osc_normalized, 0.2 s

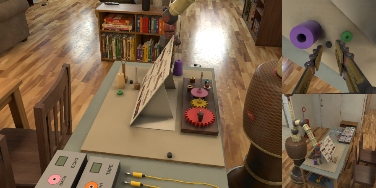R 472 -454 63, 0 0 -100, 93 38 0, 33. Base. Camera 886 885 751, -16 -83 -53, -98 19 0

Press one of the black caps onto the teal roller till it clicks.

[0.000, 0.004, -0.096, 0.000, 0.000, 0.000, 0.50, 0.000, 0.000, 0.000]
